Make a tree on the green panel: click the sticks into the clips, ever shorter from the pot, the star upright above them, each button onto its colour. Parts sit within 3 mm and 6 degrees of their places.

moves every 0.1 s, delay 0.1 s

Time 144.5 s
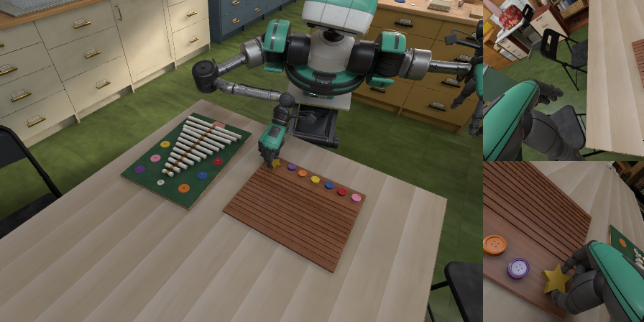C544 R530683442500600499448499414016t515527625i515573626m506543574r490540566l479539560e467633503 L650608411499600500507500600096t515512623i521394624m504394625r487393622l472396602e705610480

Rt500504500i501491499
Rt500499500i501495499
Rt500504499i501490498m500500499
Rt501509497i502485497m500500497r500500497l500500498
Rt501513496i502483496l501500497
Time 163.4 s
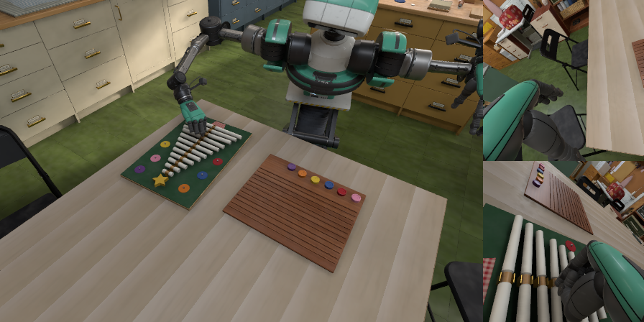C544 R462679473509599486559484421000t521544580i518545623m506543574r490540566l477539560e467616572 L651608411499600500507500600096t515512623i521394624m504394625r487393622l472396602e705610480

hold
hold
R499501502i499504501
R498491500i499505501
R493490488i500502501
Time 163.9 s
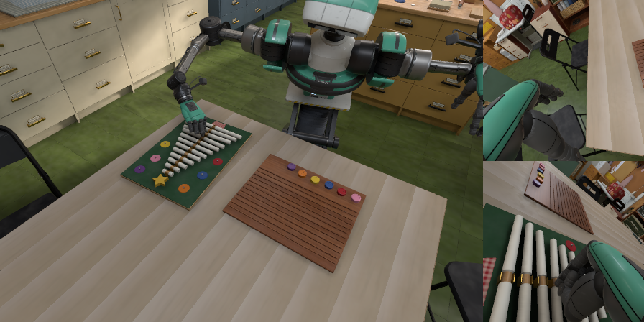C544 R462678473509599487559485421000t521544580i517547624m506543574r490540566l477539560e467616572 L650609411499600500506500600096t515512623i521394624m504394625r487393622l472396602e705610480

R489494480
R492502484i500499500
R497506494
R500508500
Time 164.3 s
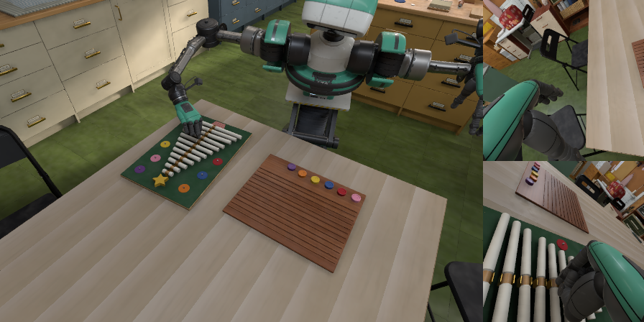C544 R459677467509599488559485421000t521544580i517549625m506543574r490540566l477539560e464616567 L650608411499600500507500600096t515512623i521394624m504394625r487393622l472396602e705610480

R500507501
R500507500
R500509500
R499511500
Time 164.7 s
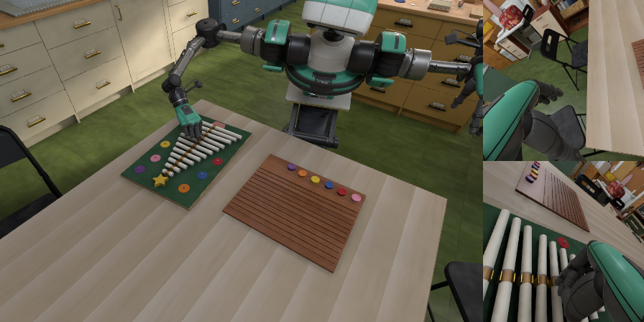C544 R459678467509599487559484421000t521544580i517547624m506543574r490540566l477539560e464616566 L650608411499600500507500600096t515512623i521394624m504394625r487393622l472396602e705610480

R499514501
hold
Ri499503501
Ri499504501
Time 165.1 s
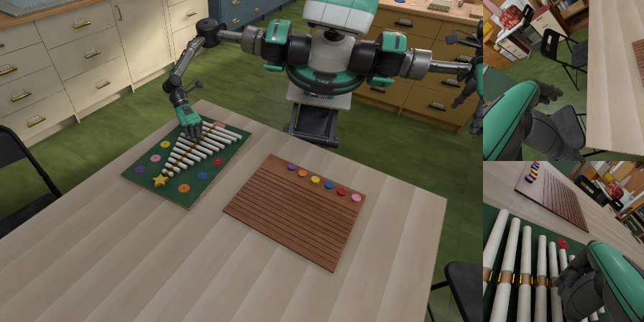C544 R459679467509599486559484421000t521544580i518545624m506543574r490540566l477539560e464616566 L651608411499600500507500600096t515512623i521394624m504394625r487393622l472396602e705610480

hold
R498512502
R498502502i500503501
R497493500i499504502
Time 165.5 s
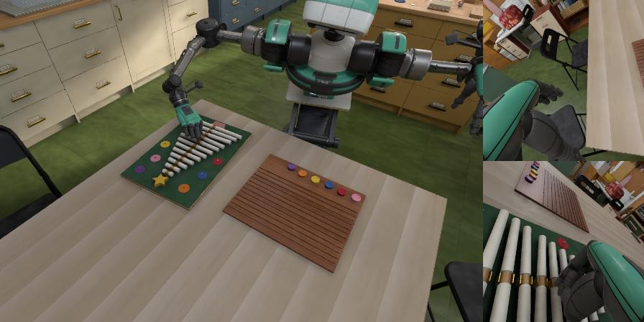C544 R459679467509599487559484421000t521544580i517547624m506543574r490540566l477539560e464616566 L651609411499600500506500600096t515512623i521394624m504394625r487393622l472396602e705610480

R493491489
R490494480i500499500
R493501484
R497506494
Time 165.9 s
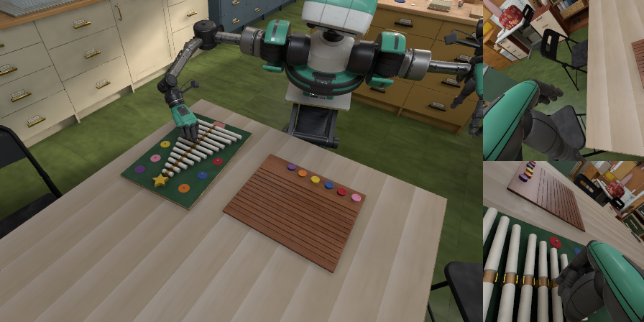C544 R456676462509599488559485421000t521544580i517549625m506543574r490540566l477539560e462616562 L650608411499600500507500600096t515512623i521394624m504394625r487393622l472396602e705610479

R499508500
R500507501
R500507500
R500509500
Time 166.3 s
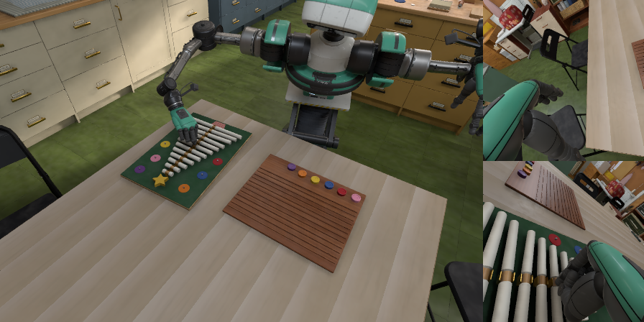C544 R455678461509599487559484421000t521544580i517548625m506543574r490540566l477539560e462616560 L650608411499600500507500600096t515512623i521394624m504394625r487393622l472396602e705610480

R500512501
R499514501
R499515502
Ri499503501
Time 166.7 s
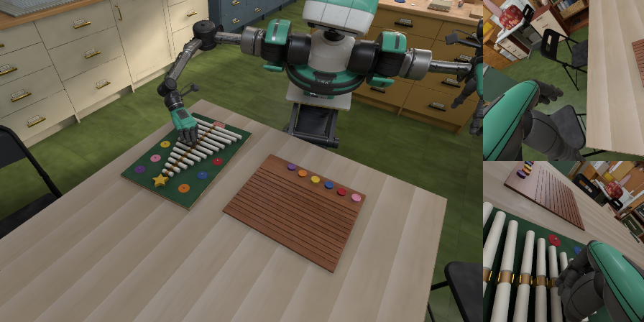C544 R456679461509599486559483421000t521544580i518545624m506543574r490540566l477539560e461616560 L651608411499600500507500600096t515512623i521394624m504394625r487393622l472396602e705610480

Ri499504501
hold
R499513502
R499502502i499503501
R498492500
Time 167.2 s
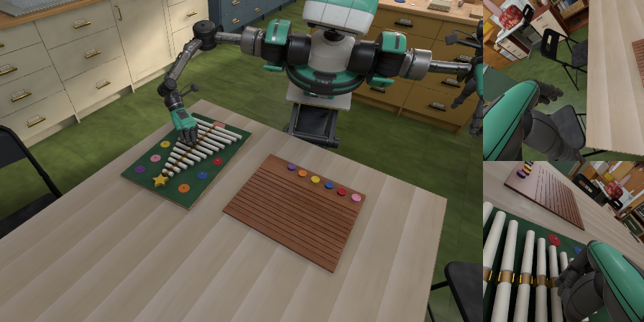C544 R456679461509599486559484421000t521543580i518545624m506543574r490540566l477539560e461616560 L650608411499600500507500600096t515512623i521394624m504394625r487393622l472396602e705610480

R493491489i499504501
R490494481i499503501
R492501485i500502501
R497506494
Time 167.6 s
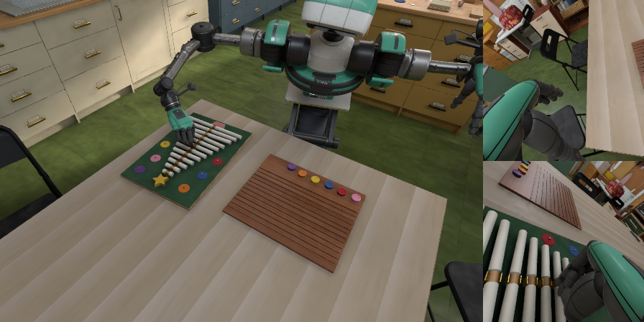C544 R453676457509599488559485421000t521544580i517547624m506543574r490540566l477539560e460617556 L650608411499600500507500600096t515512623i521394624m504394625r487393622l472396602e705610479

R499508500
R500507501
R500507500
R500509500
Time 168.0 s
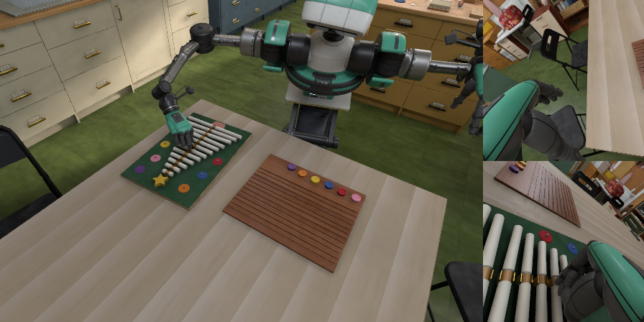C544 R452678455509599487559485421000t521544580i517548625m506543574r490540566l477539560e460617554 L650608411499600500507500600096t515512623i521394624m504394625r487393622l472396602e705610480

R500512501
R499514501
R499515502i499502501
Ri499503501
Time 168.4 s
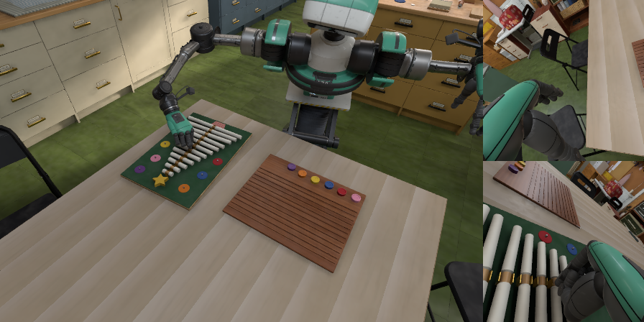C544 R452679455509599486559484421000t521544580i518546624m506543574r490540566l477539560e460617553 L650608411499600500507500600096t515512623i521394624m504394625r487393622l472396602e705610480

hold
hold
R499503502i499504501
R498493500i499505502
R493491489
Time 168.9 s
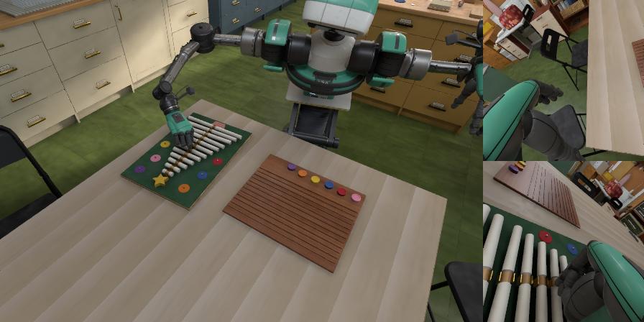C544 R452679455509599487559484421000t521544580i517547624m506543574r490540566l477539560e460617554 L650609411499600500506500600096t515512623i521394624m504394625r487393622l472396602e705610480

R489493480i500502501
R492501484i500499500
R497506494i500498499
R499508500
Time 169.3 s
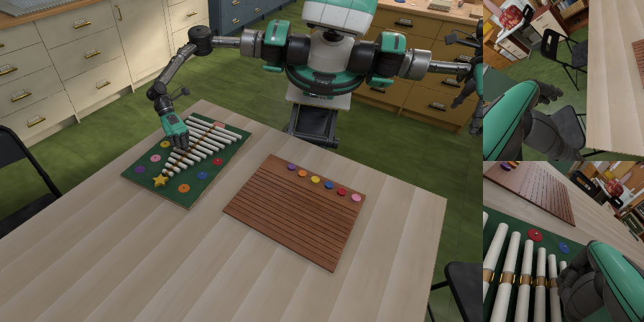C544 R449677449509599488560485421000t521544580i517550625m506543574r490540566l477539560e458617548 L650608411499600500507500600096t515512623i521394624m504394625r487393622l472396602e705610480

R500507501
R501507500i500502501
R500510500i499503501
R500512501i500502501
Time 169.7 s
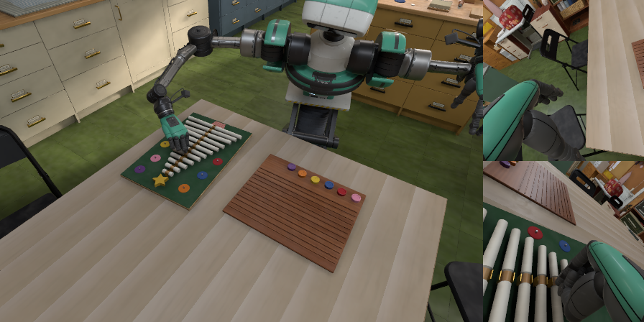C544 R449678449509599487559484421000t521544580i517547624m506543574r490540566l477539560e458617547 L650608411499600500507500600096t515512623i521394624m504394625r487393622l472396602e705610480

R500515501i500502501
hold
hold
Ri499505502
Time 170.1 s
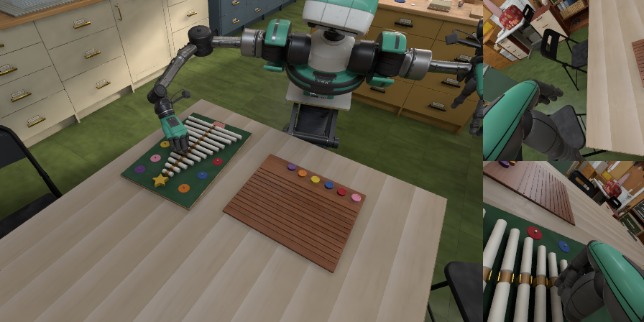C544 R449679449509599486559483421000t521544580i518545623m506543574r490540566l477539560e458617547 L651608411499600500507500600096t515512623i521394624m504394625r487393622l472396602e705610480

hold
R499513502i499506502
R499503502
R499493500
R494491489i499505501
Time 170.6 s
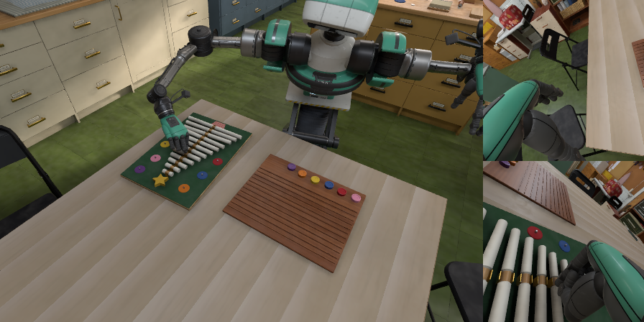C544 R449679449509599487559484421000t521544580i517547624m506543574r490540566l477539560e458617547 L650608411499600500506500600096t515512623i521394624m504394625r487393622l472396602e705610480

R490494480i500501500
R493501484i500499500
R497506494
R498508500
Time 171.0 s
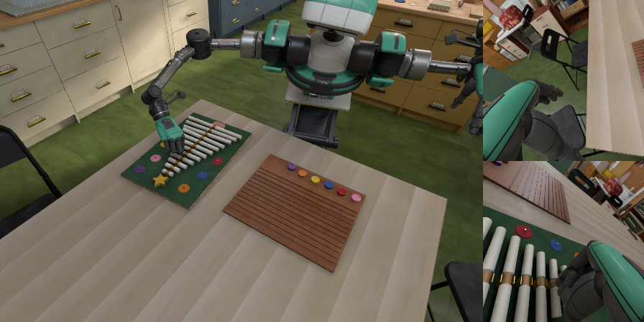C544 R446677444509599488559485421000t521544580i517547624m506543574r490540566l477539560e458618541 L650608411499600500507500600096t515512623i521394624m504394625r487393622l472396602e705610480

R499508501
R501507500
R501510500
R500513500i500501500e499498497
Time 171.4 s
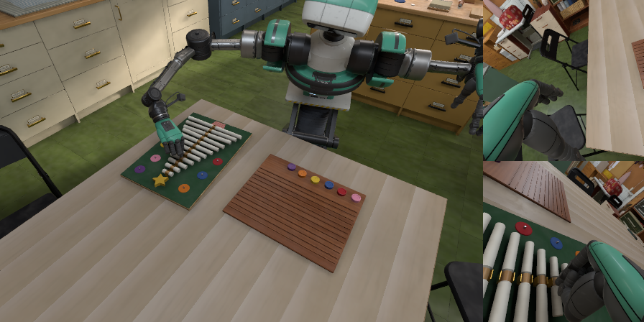C544 R446679443509599487559484421000t521544580i517547624m506543574r490540566l477539560e458618540 L650608411499600500507500600096t515512623i521394624m504394625r487393622l472396602e705610480

R499514500i500501500
Ri499503501
Ri499504502
R498511502i499505502
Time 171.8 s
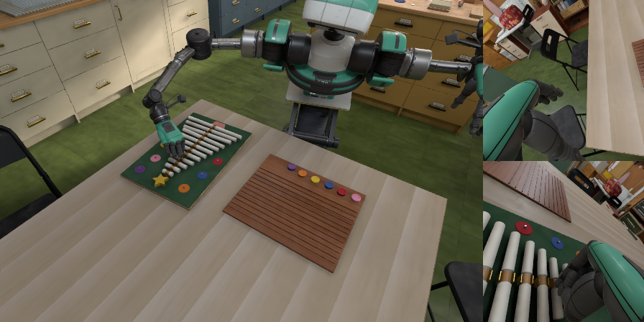C544 R446680443509599487559484421000t521544580i518544623m506543574r490540566l477539560e458617539 L650608411499600500507500600096t515512623i521394624m504394625r487393622l472396602e705610480

Ri499506502
Ri499505502
R499504501i499507502
R499493501i499505502
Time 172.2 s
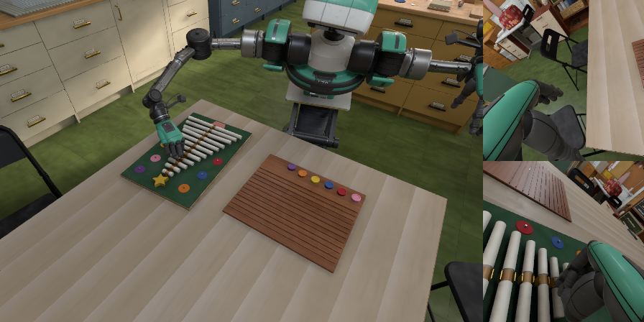C544 R446680443509599487559484421000t521543580i518544623m506543574r490540566l477539560e458617540 L650608411499600500507500600096t515512623i521394624m504394625r487393622l472396602e705610480

R499490501i499506502
R500496502i500501501
R501503501
R500506501i500498499
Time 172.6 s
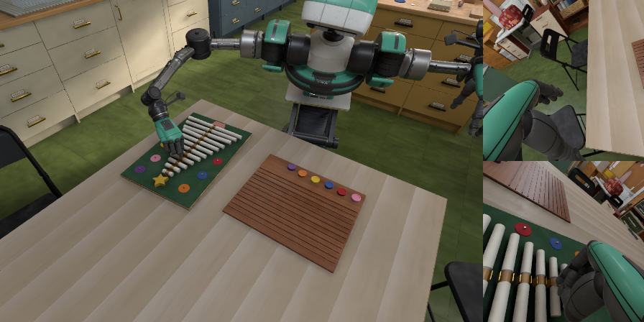C544 R445678444509599488559485421000t521544580i517550625m506543574r490540566l477539560e458617541 L650608411499600500507500600096t515512623i521394624m504394625r487393622l472396602e705610480

R500507500i500499500
R500509500i500498500
R499512501
R499514501i500501500
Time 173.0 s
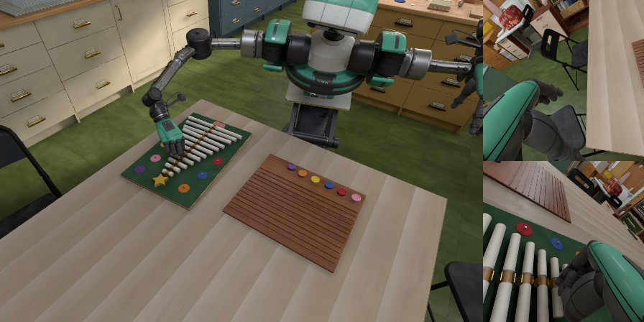C544 R446679443509599487559484421000t521544580i517547624m506543574r490540566l477539560e458617540 L650608411499600500507500600096t515512623i521394624m504394625r487393622l472396602e705610480

R499515501
hold
Ri499505502
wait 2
R498503502i499504501
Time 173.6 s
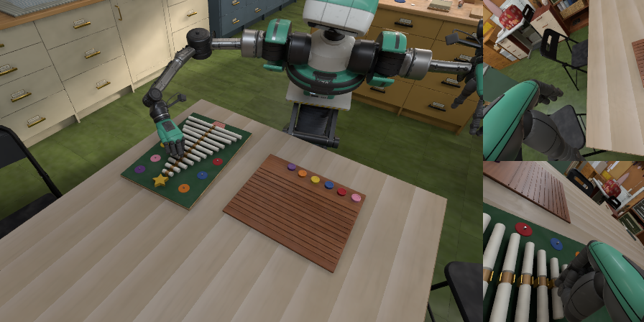C544 R446679443509599486559483421000t521544580i518546624m506543574r490540566l477539560e458617540 L651608411499600500507500600096t515512623i521394624m504394625r487393622l472396602e705610480

R497493500
R493491488i500502501
R490494479
R493501484i500501500
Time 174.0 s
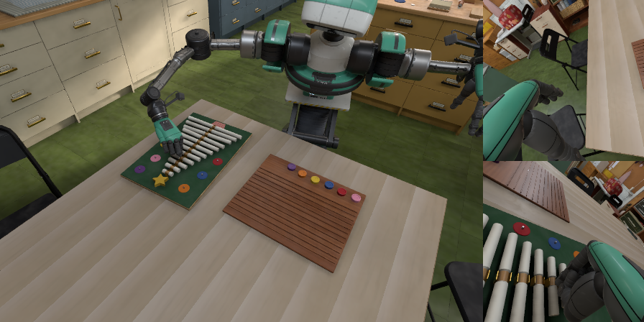C544 R444677442509599488559485421000t521544580i517547624m506543574r490540566l477539560e457617539 L650608411499600500507500600096t515512623i521394624m504394625r487393622l472396602e705610480

R497506494
R499508499
R500507500i500498500
R500507501i500499500
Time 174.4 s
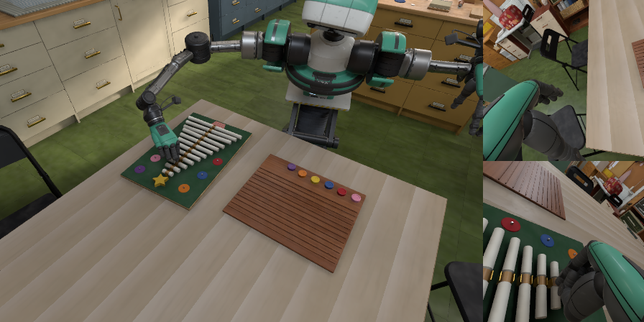C544 R442679437509599488559485421000t521544580i517548624m506543574r490540566l477539560e457618533 L650608411499600500507500600096t515512623i521394624m504394625r487393622l472396602e705610480

R499510501
R499513501
R499515501i499503501
hold
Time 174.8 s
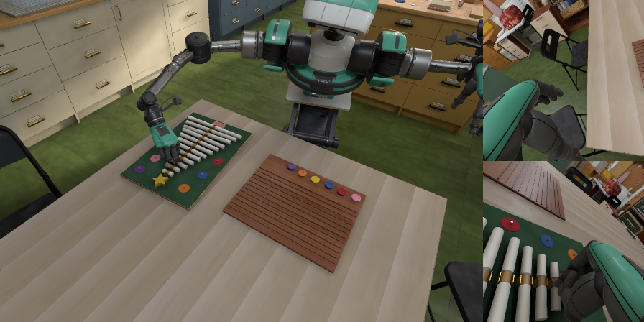C544 R443679437509599486559484421000t521544580i518545623m506543574r490540566l477539560e458618532 L650608411499600500507500600096t515512623i521394624m504394625r487393622l472396602e705610480

Ri499505502
R498515502i499506502
hold
R498513502i499506502
R499503502i499506502
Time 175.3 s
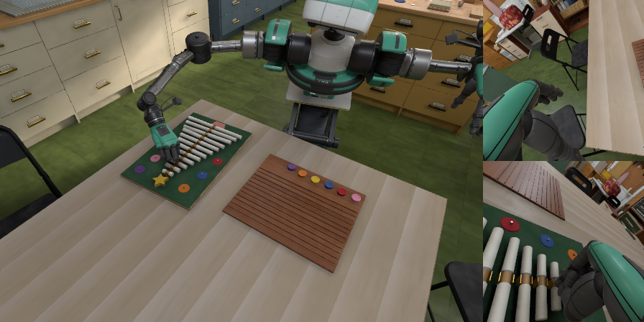C544 R443679437509599486559484421000t521544580i518545623m506543574r490540566l477539560e458618532 L651608412499600500507500600096t515512623i521394624m504394625r487393622l472396602e705610480

R498493500i499507502
R493492489i499506502
R490494480i500502501e502497474
R493501484i500499500
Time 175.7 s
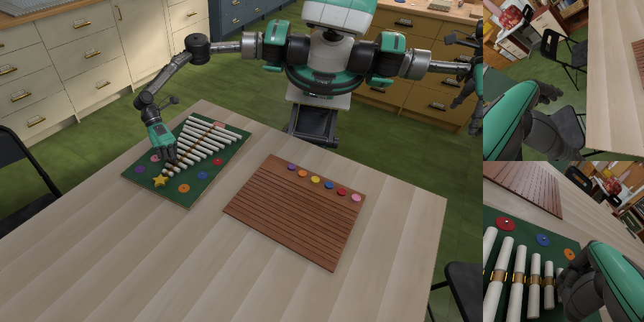C544 R441677434509599488559485421000t521544580i517550625m506543574r490540566l477539560e458618531 L650608411499600500507500600096t515512623i521394624m504394625r487393622l472396602e705610480

R496505493
R499508500i500497499
R500508501
R500507501
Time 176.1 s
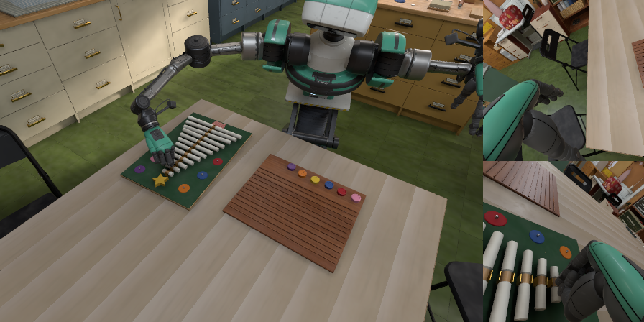C544 R439679431509599487559485421000t521544580i517547624m506543574r490540566l477539560e458618525 L650608411499600500507500600096t515512623i521394624m504394625r487393622l472396602e705610480

R500510501
R499513501
R499515501i500502501
R499516502
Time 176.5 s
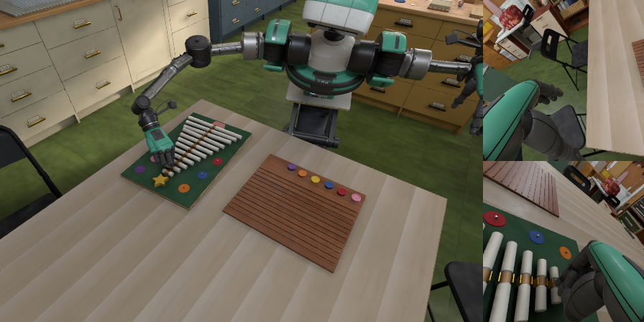C544 R439679431509599486559483421000t521544580i518546624m506543574r490540566l477539560e458618524 L650608411499600500507500600096t515512623i521394624m504394625r487393622l472396602e705610480

hold
Ri499504501
hold
R499514502
R498504502i499505502
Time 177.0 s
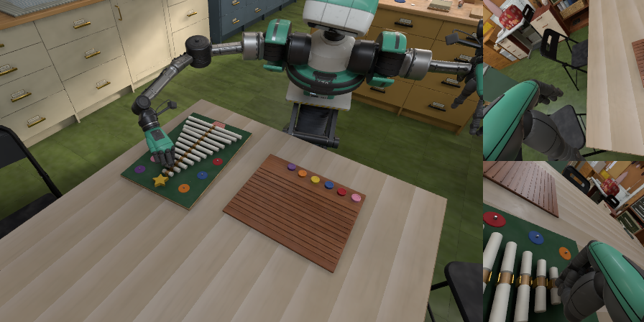C544 R440679431509599486559483421000t521544580i518546624m506543574r490540566l477539560e458619524 L651608411499600500507500600096t515512623i521394624m504394625r487393622l472396602e705610480

R498494500i499506502
R493492489
R490494480i500499500
R493501484i500499500
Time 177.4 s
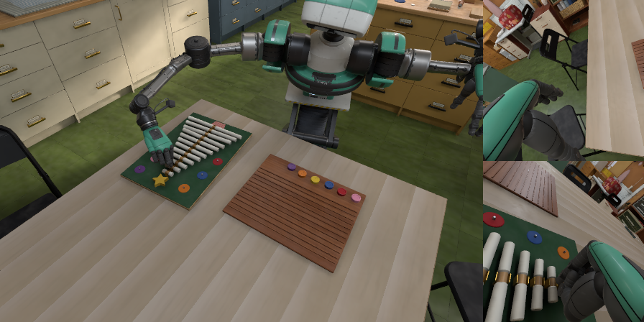C544 R438677430509599488559485421000t521544580i517550625m506543574r490540566l477539560e459618522 L650608411499600500507500600096t515512623i521394624m504394625r487393622l472396602e705610479

R497506494i500499500
R499508500
R500507501
R500507500
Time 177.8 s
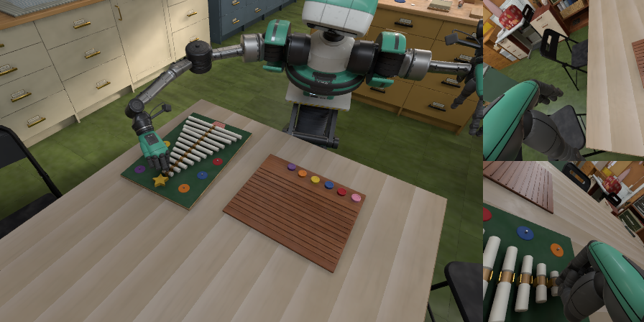C544 R436678426509599488559485421000t521544580i517548625m506543574r490540566l477539560e460620516 L650608411499600500507500600096t515512623i521394624m504394625r487393622l472396602e705610480

R500510500
R499513501
R499515501i500501500
hold
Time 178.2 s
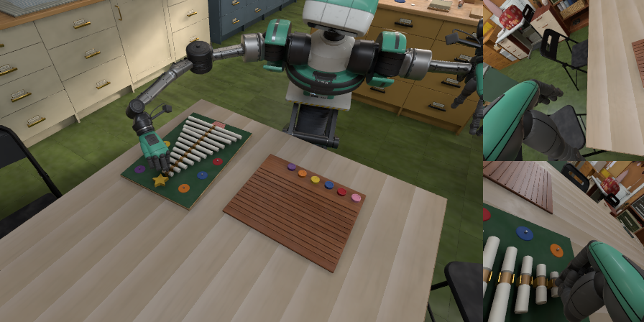C544 R436679425509599486559484421000t521544580i517546624m506543574r490540566l477539560e460620515 L650608411499600500507500600096t515512623i521394624m504394625r487393622l472396602e705610480

Ri500503501
R498515502
Ri499504502
R499513502i499503501
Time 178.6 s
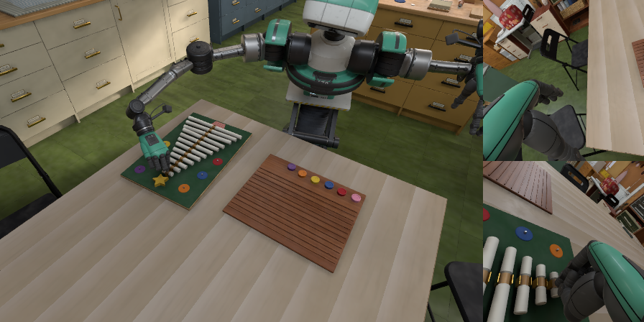C544 R436679425509599486559483421000t521544580i518546624m506543574r490540566l477539560e460620515 L651608411499600500507500600096t515512623i521394624m504394625r487393622l472396602e705610480

R499500502
R498486500
R496483494500504500500i499504501
R494489489500509500500i500502501
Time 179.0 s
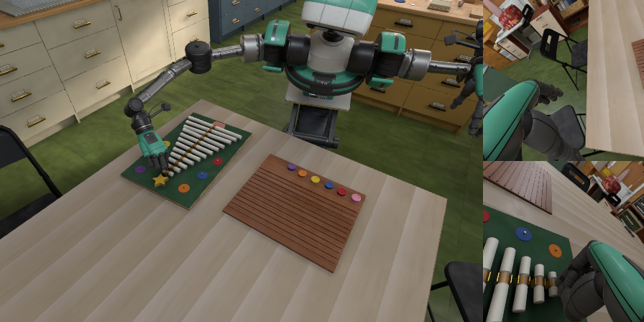C544 R435676425509599488559485421000t521544580i517546624m506543574r490540566l477539560e460620516 L650608411499600500507500600096t515512623i521394624m504394625r487393622l472396602e705610480

R492499485500513500500
R491505483500515500500
R493508486500513500500
R495507491500509500500
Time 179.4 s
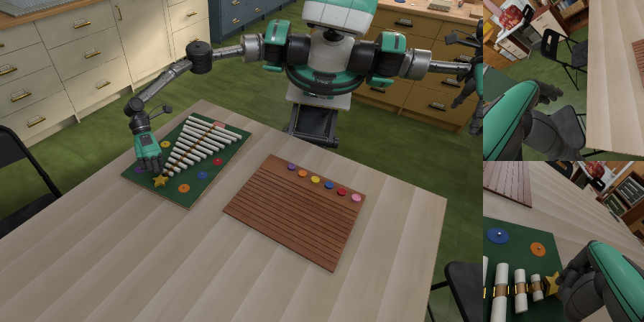C544 R432676419507599486543485411000t521544580i517548625m506543574r490540566l477539560e461619514 L650608411499600500507500600096t515512623i521394624m504394625r487393622l472396602e705610480

R498507496500505501500e500498499
R499508499
R500508500
R500508500
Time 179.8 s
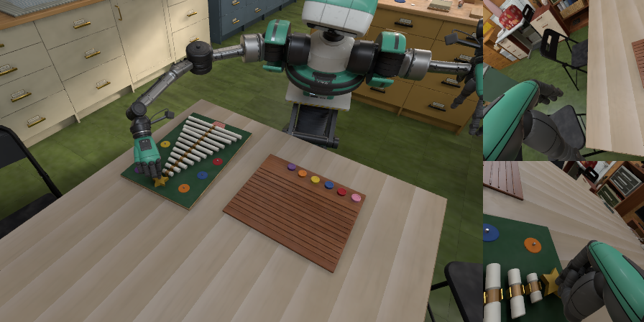C544 R431679417505599486537485408000t521544580i517548625m506543574r490540566l477539560e461619513 L650608411499600500507500600096t515512623i521394624m504394625r487393622l472396602e705610480

R500509500
R500512501
R500515501
R500517501
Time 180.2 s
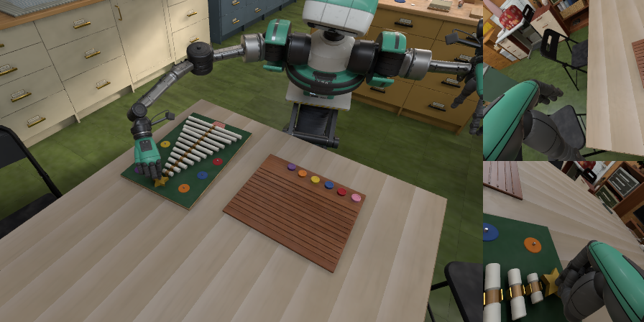C544 R431679417505599485537484408000t521544580i518547624m506543574r490540566l477539560e461620513 L650608411499600500507500600096t515512623i521394624m504394625r487393622l472396602e705610480

Ri499502501
R500517502i499503501
Ri499504501
Ri499504501
R499514502
R499504502i499503501
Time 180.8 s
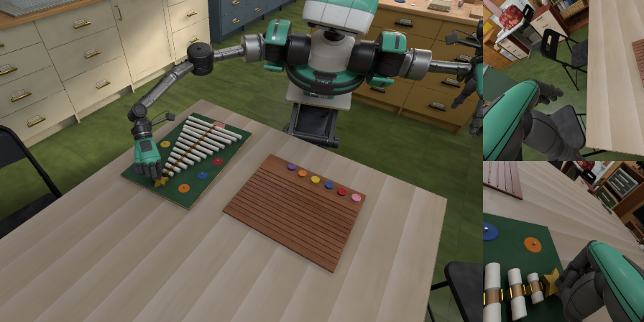C544 R431680416505599484537483408000t521543580i518545623m506543574r490540566l477539560e461621512 L651608412499600500507500600096t515512623i521394624m504394625r487393622l472396602e705610480

R500492502
R500480501i499503501
R500471500
R501479501i500502501
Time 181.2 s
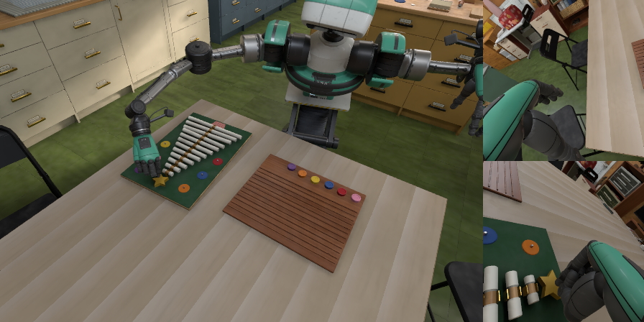C544 R431675417505599486537485408000t521544580i517547624m506543574r490540566l477539560e461619514 L650608411499600500507500600096t515512623i521394624m504394625r487393622l472396602e705610479

hold
hold
hold
Ri500499500
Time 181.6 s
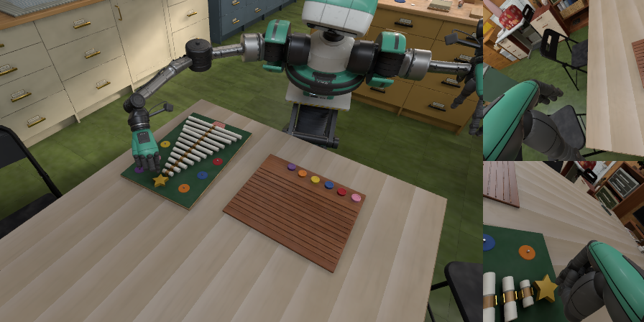C544 R431671417505599486537485408000t521544580i517549625m506543574r490540566l477539560e460617515 L650608411499600500507500600096t515512623i521394624m504394625r487393622l472396602e705610480

hold
Rt500501502i499502501
Rt499498517i499518504m500501511
Rt496481538i500533505m499514535
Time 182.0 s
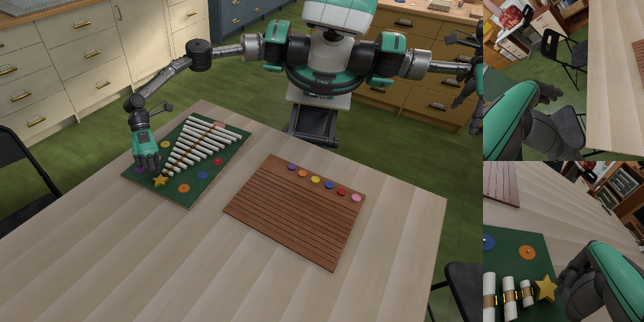C544 R431671417505599486537485408000t521544582i517549625m506543575r490540566l477539560e460617514 L650608411499600500507500600096t515512623i521394624m504394625r487393622l472396602e705610480

Rt495458541i504546501m499537547l501500500
Rt495448525i505536498m501557537
Rt498463506i506524496m501544516l501500500
Rt499482498i504514497m501527502
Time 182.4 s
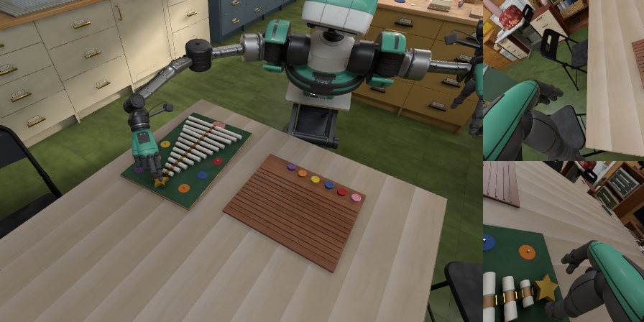C544 R431671417505599486537485408078t516499626i520596627m505588626r490540566l478539560e460617514 L650608411499600500507500600096t515512623i521394624m504394625r487393622l472396602e705610480

Rt499493498m500512499
hold
R501498500t500506501i500495501m500494500
R504494500500501500500t500513501i500490501m500488500
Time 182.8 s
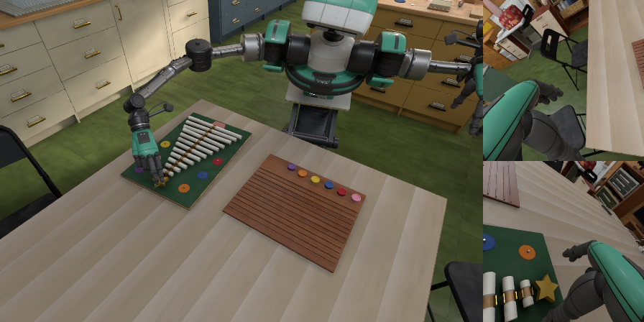C544 R431671417505599486537485408096t515488623i524605625m506606625r490540566l478539560e460617514 L650608411499600500507500600096t515512623i521394624m504394625r487393622l472396602e705610480

R510489500500503500500t500514501i500489500m500488500
R521487499501504500500t500511500m500488500e496490515
R532487499502504500500t500511500i500493499m500488500e496490517
R544489498502504500500t500512500i500489500m500488500e497491520
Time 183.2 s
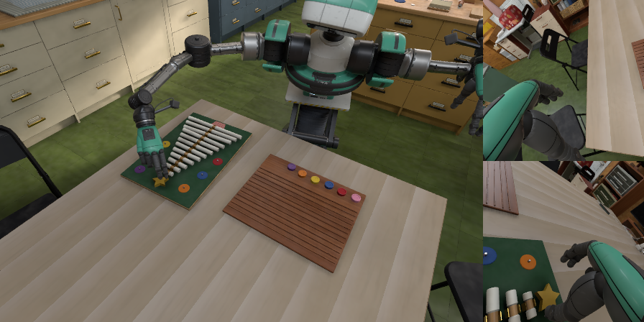C544 R438667416504599487533486407071t515504625i523592625m506590625r490540566l478539560e459615518 L650608411499600500507500600096t515512623i521394624m504394625r487393622l472396602e705610480

R551492498501505500500t500512500i500488500m500488500e497493518
R554493497501505500500t500510500i500488500m500494500e498495511
R555495497502504499500t500502500i500495500m500495500e499495506
R555497498502504499500t500502500i500495500m500497500e500494501
